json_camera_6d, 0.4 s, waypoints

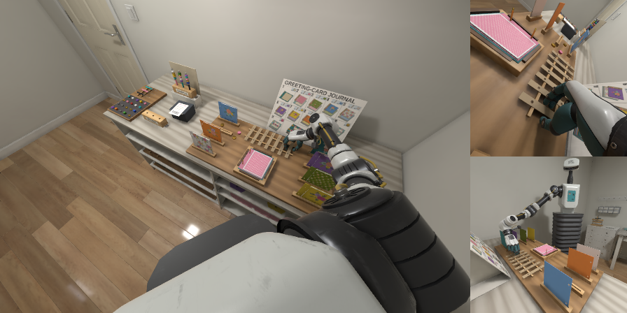R 310 -47 875, 0 57 82, -87 -40 28, 25, tips 15 27 124, 24 66 125, 6 67 125, -10 40 66, -21 39 60. Base. Head -25 55. Camera 733, 0 -57 -82
{"arm": {"position": [0.310, -0.047, 0.875], "rotation": [-0.491, 0.718, -0.493, -0.871, -0.403, 0.280], "gripper": 0.025, "thumb": [0.015, 0.027, 0.124], "index": [0.024, 0.066, 0.125], "middle": [0.006, 0.067, 0.125], "ring": [-0.010, 0.040, 0.066], "little": [-0.021, 0.039, 0.060]}, "base": [0.000, 0.000, 0.000], "head": [-0.438, 0.960]}

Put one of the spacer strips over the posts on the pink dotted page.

{"arm": {"position": [0.310, -0.047, 0.876], "rotation": [-0.498, 0.710, -0.498, -0.867, -0.407, 0.287], "gripper": 0.010, "thumb": [0.015, 0.032, 0.124], "index": [0.024, 0.057, 0.125], "middle": [0.006, 0.058, 0.125], "ring": [-0.010, 0.041, 0.066], "little": [-0.021, 0.039, 0.060]}, "base": [0.000, 0.000, 0.000], "head": [-0.437, 0.960]}
